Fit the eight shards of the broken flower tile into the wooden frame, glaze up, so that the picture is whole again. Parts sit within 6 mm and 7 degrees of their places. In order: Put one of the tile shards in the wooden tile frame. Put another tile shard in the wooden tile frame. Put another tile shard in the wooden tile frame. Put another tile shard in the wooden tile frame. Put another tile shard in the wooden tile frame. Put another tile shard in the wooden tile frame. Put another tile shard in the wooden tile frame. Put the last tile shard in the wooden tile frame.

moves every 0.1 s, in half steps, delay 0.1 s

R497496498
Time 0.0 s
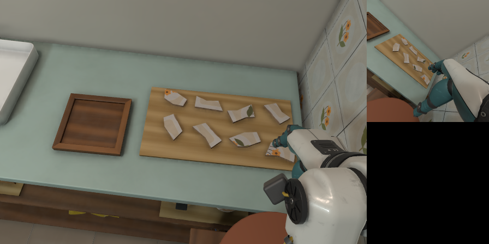C558 R548620299500600500496500600096t515488623i521606624m504606625r487607622l472604602e538630224

Rm500498500
Ri498500500m500481499r500489501l500498501
Ri496500500m500456485r500458494l502476507
Ri495500500m502445462r502437467l506446496
Rm502459456r503449447l507439468
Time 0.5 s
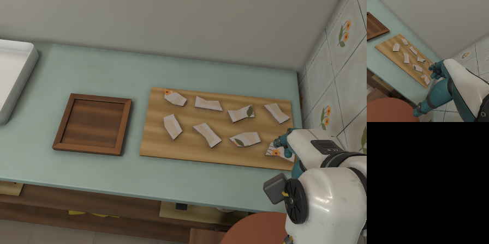C558 R547620299500600500496500600086t515488623i518605624m504572617r487577620l473589608e538630224

Ri498500500m502482469r502477457l505461455
Rl501489465
Rm500499494r500500496l500500486
Rm500500495r500500498l501500497
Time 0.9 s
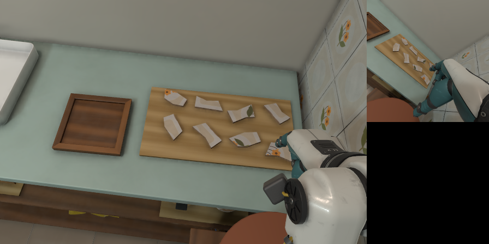C558 R547620299500600500496500600071t515488623i516605624m506543578r490539571l478538564e538630224

R500490497r500500498l501500498
R500474497r500500498e502478497
R498456496r500500498e501458496
R497438498503500500500r500500498l500500498e499442494
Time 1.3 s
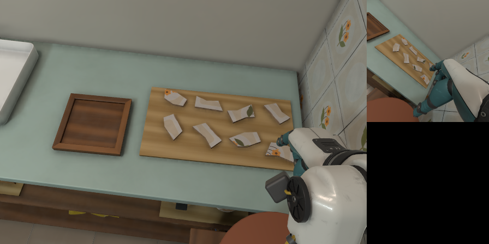C558 R548618299500600500496500600072t515488623i515605624m506543574r490539569l479538562e538629224

R495440496e498442496
R497444498l500501499e500444497
R498452499r500501499e500448497
R500456500e501452496
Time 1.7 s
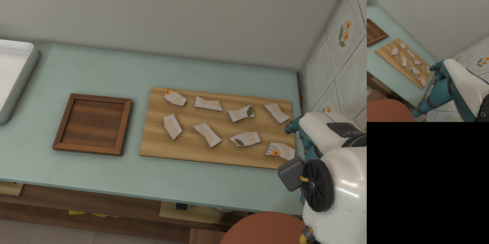C558 R547608299500600501496499600072t515488623i515605624m506543574r490539567l479539560e537618224

R498466499498500499500e502458491
Re500472490
hold
hold
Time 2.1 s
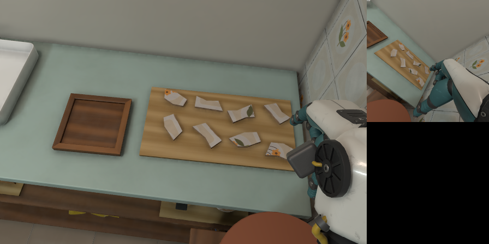C558 R548601299500600500496500600072t515488623i515605624m506543574r490540566l479539560e537609223

hold
hold
hold
B501502499
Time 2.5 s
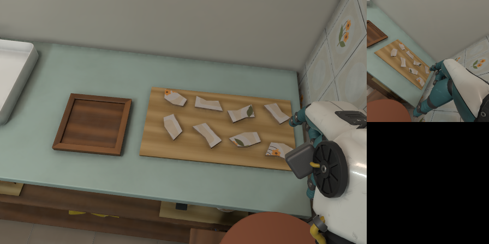C558 R548602299500600500496500600072t515488623i515605624m506543574r490540566l479539560e537610222

B506509496
B515519491
B523530486
B530539482
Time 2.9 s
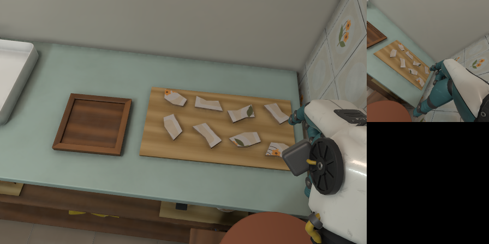C558 R546601301500600500498500600072t515488623i515605624m506543574r490540566l479539560e533610224

B535546479
B537548477
B537548477
B535545479
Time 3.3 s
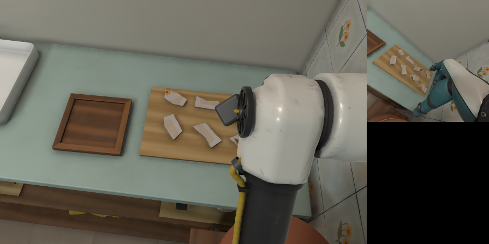C558 R533601312500600500504500600072t515488623i515605624m506543574r490540566l479539560e519610234

B530539481
B523530486
B515520491
B508509496
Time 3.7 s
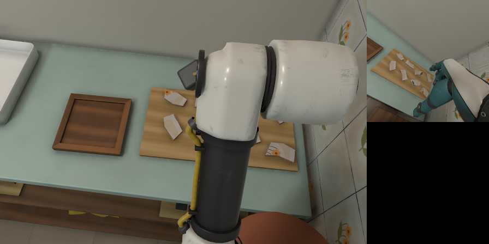C558 R527602319500600500509500600072t515488623i515605624m506543574r490540566l479539560e508610243

B506503497
B511504494
B521508489
B530512486
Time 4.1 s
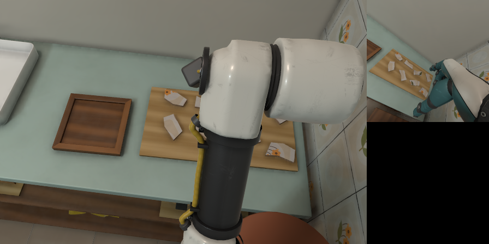C558 R529601320500600501511500599072t515488623i515605624m506543574r490540566l479539560e506610246

B536514483
B541516480
B542517479
B543517479
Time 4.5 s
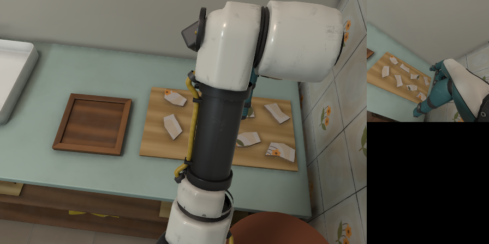C558 R529601334500600500516500599072t515488623i515605624m506543574r490540566l479539560e504610258

B541515480
B537513482
B530512485
B522509489
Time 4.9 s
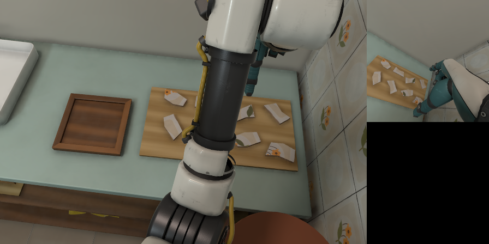C558 R534602345500600500521500598072t515488623i515605624m506543574r490540566l479539560e504610271

B514505493
hold
hold
hold
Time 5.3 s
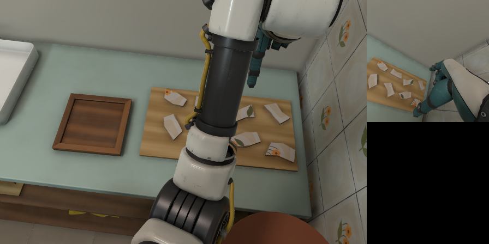C558 R536601348500600500523500597072t515488623i515605624m506543574r490540566l479539560e505610276

hold
hold
hold
hold
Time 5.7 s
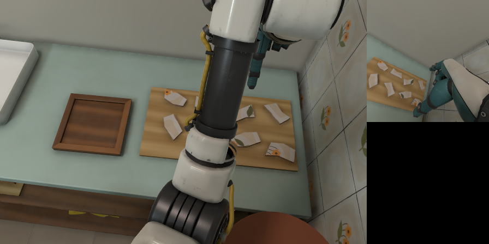C558 R535601347500600500523500597072t515488623i515605624m506543574r490540566l479539560e504610276

hold
hold
hold
hold
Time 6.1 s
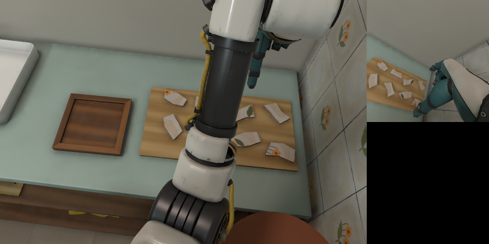C558 R535601348500600500523500597072t515488623i515605624m506543574r490540566l479539560e504610276

R494498501500502500500t500508502i500493502
R494500501500504500500t500512501i500489501
R492508504500510500500t500511501i500488501
R489520504500514500500t500510498i500488495
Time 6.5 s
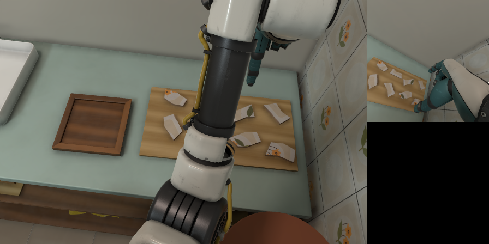C558 R535602348500600500524500597061t515495625i516599626m506543574r490540566l479539560e504610276

R486536509500518500500t500509493i500488487
R486550509501520498500t500512486i500488483
R484564511500522500500t501512490i500495496
R484574511500524500500t500511497i500493500m500500498r500500498l500500498
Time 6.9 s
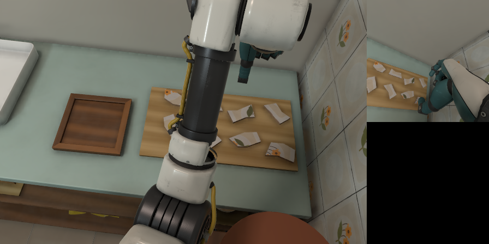C558 R533610350500600500537500593035t516511615i516579611m506543574r490540566l479539560e499614276

R485584514500524500500t500503494i500499496m500500501r500500499l500500499
R486592512501524498500t500504496i501496496m500500499
R484598511501524498500t500509495i501491497m500500497r500501498l500500498
R484602511500524500500t499498501i500501500m500500501r500500501l500500501
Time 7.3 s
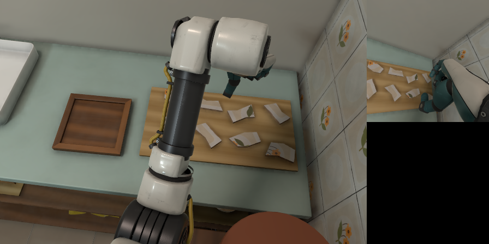C558 R531627353500600500551500586026t516519609i516576609m506543573r490540565l478539559e491622273

R483604512500524500500t501504497i501496496m500500499r500500499l501500499
R486604512500524497500t500493498i499507498m500500503r500500502l500500501
R484606511500524497500m500500501r500500501l500500501
R484602511501524498500
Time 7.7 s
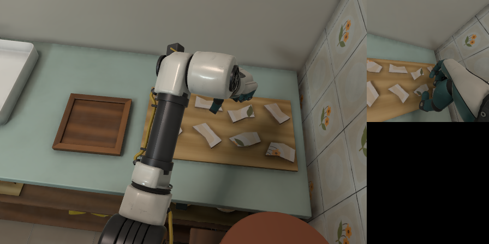C558 R528648355500600500565500576025t516519607i516575607m506543573r490540565l479539559e483628269

R484598511502522501500t500498500i500502500
R484590511500522500500
R487584510500518500500
R490574507501516498500
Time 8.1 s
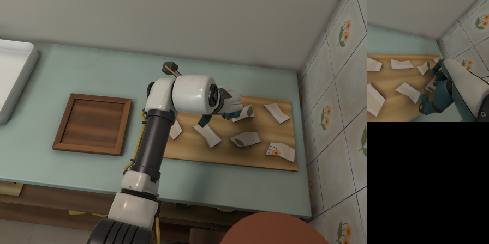C558 R525668357499600499575501566030t516516607i516578607m506543574r490540566l478539560e478631267

R493562502
R494550501501506498500
R497534500
R497522500
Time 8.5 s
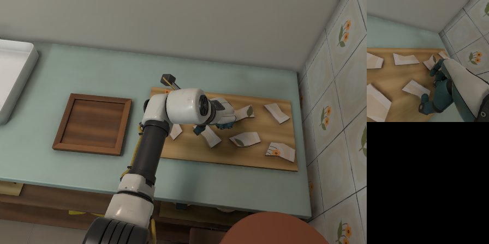C558 R525680358500600500579500561030t516516607i516578607m506543574r490540566l478539560e477630268

R498508499
hold
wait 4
R497494498
R497492498
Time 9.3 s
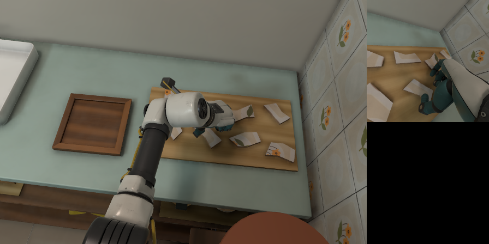C558 R525683358500600500579500561030t516516607i516578607m506543574r490540566l478539560e477630268

hold
hold
hold
R497498498
R497502498
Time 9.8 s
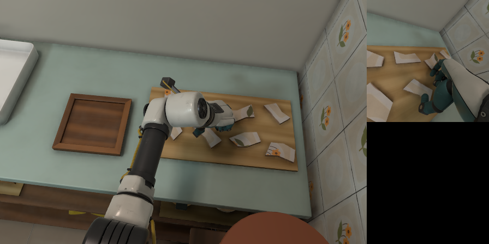C558 R525682358500600500579500561030t516516607i516578607m506543574r490540566l478539560e477630268

R495506496
R496508495
R496510495
R498510493
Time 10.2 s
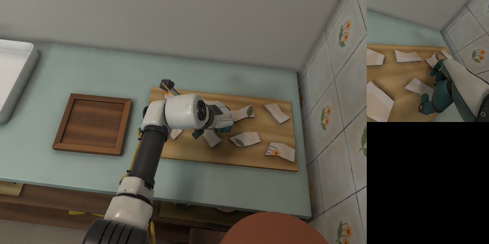C558 R524684358500600500579500561030t516516607i516578607m506543574r490540566l478539560e476631267

R498510496
R498508496
R498508496
R496508495500502500500
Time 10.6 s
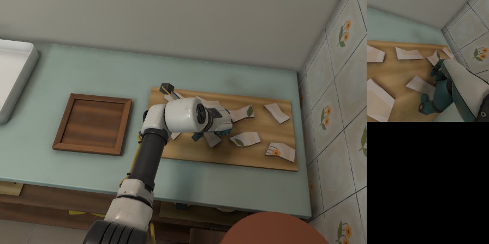C558 R524686357500600500579500561030t516516607i516578607m506543574r490540566l478539560e476631267

R496510495
R497510498
R498510499
R498508499
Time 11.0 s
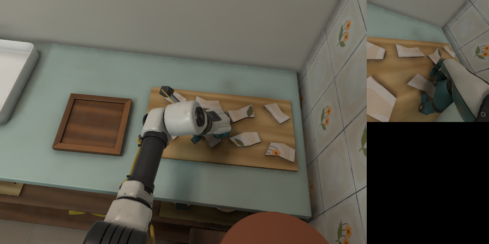C558 R524689357500600500580500560030t516516607i516578607m506543574r490540566l478539560e476631267

R498508499
R498508499
R498508499
R498508499
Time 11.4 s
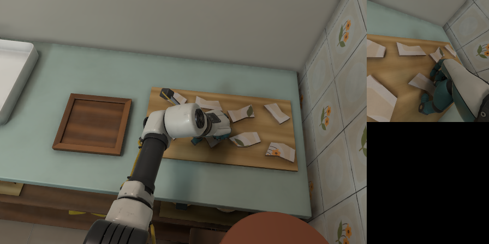C558 R524691357500600500580500560030t516516607i516578607m506543574r490540566l478539560e477631267

R498508499
R498508499
R498510499
R498496499
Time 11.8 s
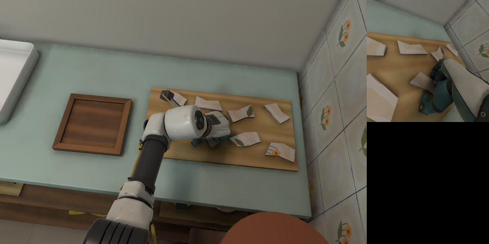C558 R524693357500600500580500560030t515516607i516578607m506543574r490540566l478539560e477631268

hold
R498496499
hold
hold
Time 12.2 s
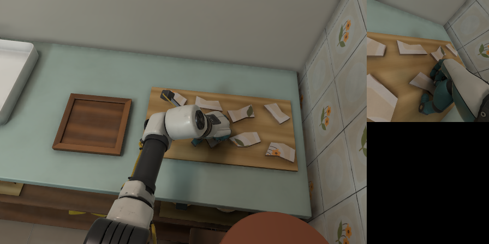C558 R524693357500600500580500560030t516516607i516578607m506543574r490540566l478539560e477631268

hold
R497490498
R498486496
R500486497
hold
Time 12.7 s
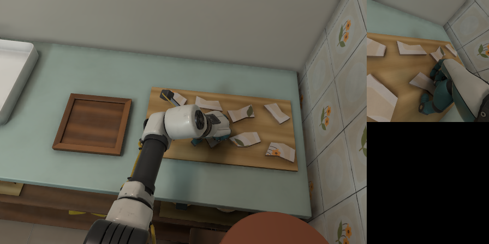C558 R524692357500600500580500560030t516516607i516578607m506543574r490540566l478539560e477631267

hold
hold
Rt501504499i501495500
Rt501505499
Ri500495500
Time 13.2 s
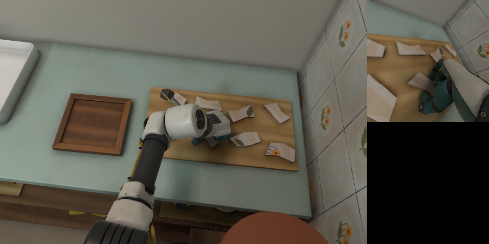C558 R524692356500600500580500560029t516517607i516577607m506543574r490540566l478539560e477631267

Rt500504500i500495500
Ri500495500
Ri500495500
Rt501501500i501495500
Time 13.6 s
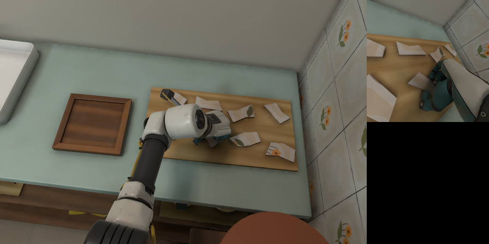C558 R524692356500600500580500560020t516522606i517570607m506543574r490540566l478539560e477631267

Rt501503500i501495500
Rt501504500i501495500
Rt500501500i499500500
Rt500503499i500497499r500500499l501500499
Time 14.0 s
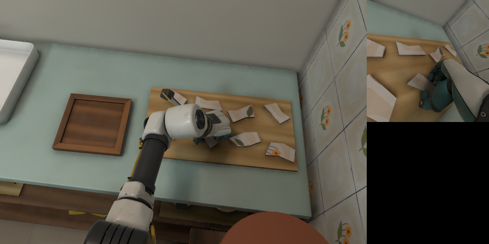C558 R524692356500600500580500560016t517524607i518566608m506543574r490540566l478539560e477631267

Rt500506498i501494497m500500497r500500497l501500497
Rt500508497i502491496
Rm500500497r500500497l501500497
Rt500505498i501493497m500500497r500500497l501500498
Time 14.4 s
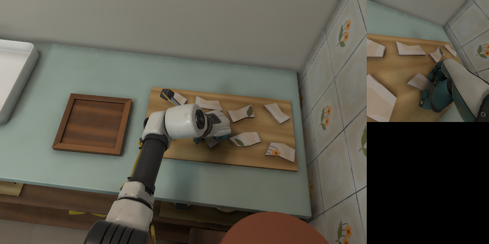C558 R524691356500600500580500560015t518525607i518567608m506543571r490540563l479539557e477631267

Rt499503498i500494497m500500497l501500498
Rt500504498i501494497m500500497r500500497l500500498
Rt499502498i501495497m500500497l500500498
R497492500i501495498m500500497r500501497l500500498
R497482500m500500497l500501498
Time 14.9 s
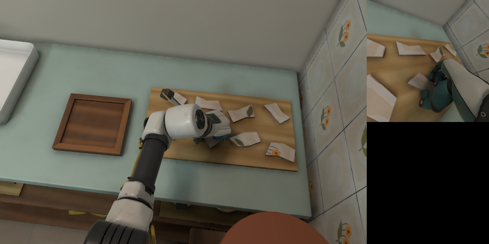C558 R524692356500600500580500560015t518525607i517567608m506543567r490540560l479539554e477631267

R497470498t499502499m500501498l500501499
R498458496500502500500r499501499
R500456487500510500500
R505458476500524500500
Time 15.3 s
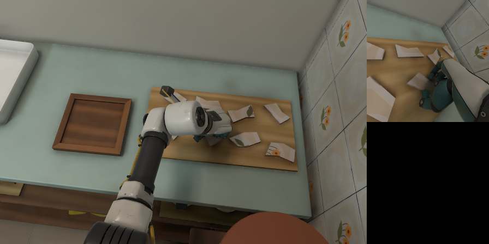C558 R524687356500600500580500560016t517525607i517567608m506544564r490541558l479540552e476632266

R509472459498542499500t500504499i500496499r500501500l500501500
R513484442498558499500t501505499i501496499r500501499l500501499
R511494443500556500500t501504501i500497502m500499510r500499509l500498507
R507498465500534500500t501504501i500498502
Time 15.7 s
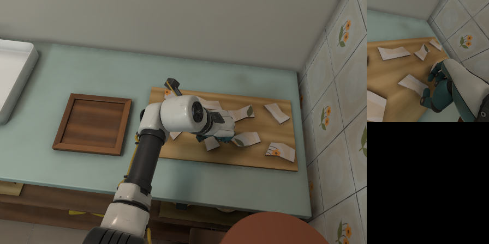C558 R526682349500600500592500538008t517529605i518560606m506544564r490542557l478541552e475633264

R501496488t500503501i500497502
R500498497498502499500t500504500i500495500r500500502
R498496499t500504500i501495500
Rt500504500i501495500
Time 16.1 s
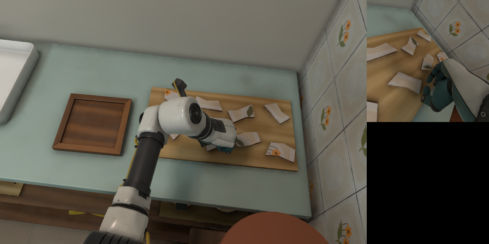C558 R527682345500600500597500524001t518534606i518557608m506543574r490540566l478539559e475634263

R498496499i501496500
Rt500493500i498511500
R496496502500498500500t498482500i497521500
R495496506500496500500t499484501i498518500
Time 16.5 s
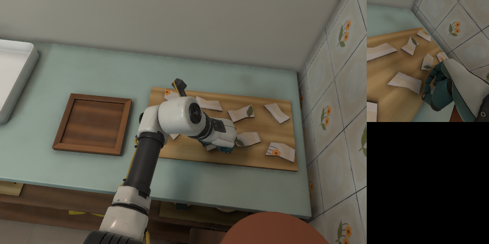C558 R527682345500600500597500524000t518536607i519554608m506543574r490540566l478539559e475634264

R494496515500490500500i498512499
R492496521500488500500t500496499i499505499
R489496524501486498500t500498499
R489498524501486498500
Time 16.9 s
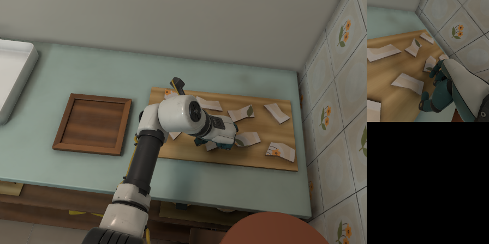C558 R526682348500600500596500529024t517520607i516574608m506543574r490540566l478539559e475633265

R490500523500486500500
R490498523502486501500
R492498517502488501500
R493498510
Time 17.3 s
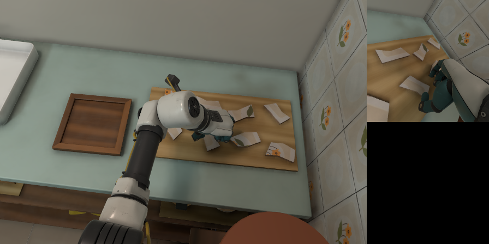C558 R525682353500600500593500538025t516519606i516575608m506543574r490540566l478539559e474631267

R496498505500496500500
hold
R498496499
hold
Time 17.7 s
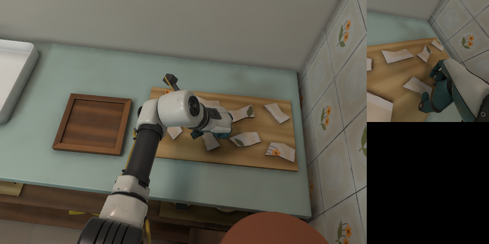C558 R524683354500600500591500541025t516519606i516575608m506543574r490540566l478539559e475631268

hold
R497502498
R498510499
R498520499
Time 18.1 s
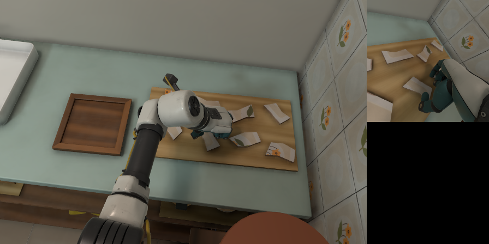C558 R524683354500600500591500541025t516519606i516575608m506543574r490540566l478539559e475631268

R498526499
R498530499
R498526499
R498516499
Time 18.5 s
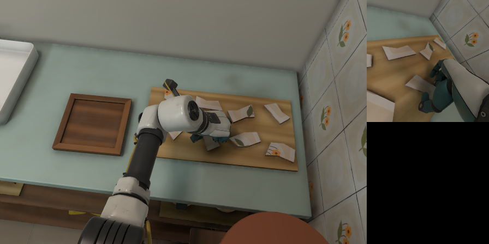C558 R524688354500600500591500541025t516519606i516575608m506543574r490540566l478539559e475630268

R497508498
R498502499
R498500499
hold
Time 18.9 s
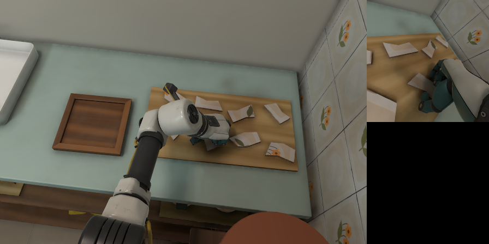C558 R524691354500600500591500541025t516519606i516575608m506543574r490540566l478539559e475630269

hold
Rt500501500i500499500
Rt501505500i501495500
hold
Rt500503500i500495500
Rt500501500i501495500
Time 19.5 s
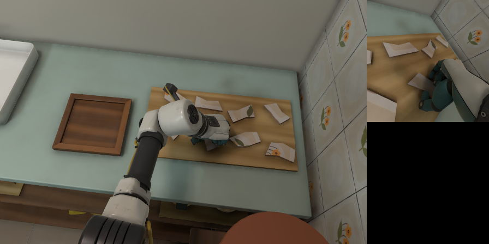C558 R524691354500600500591500541020t517522606i517571608m506543574r490540566l478539559e475630269

Ri501495500
Rt500503500i500495500
Rt500504500i500495500
Rt500501499i500499499
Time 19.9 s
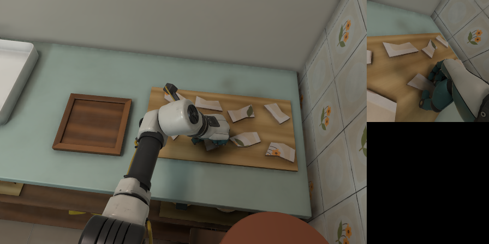C558 R524691354500600500591500541016t517524607i518566608m506543574r490540566l478539559e475630269

Rt500504498i501495497m500500498r500500498l501501499
Rt500508497i501492496m500500497r500500497l501501497
Rm500500497
Ri502491496m500500497r500500497l501500497
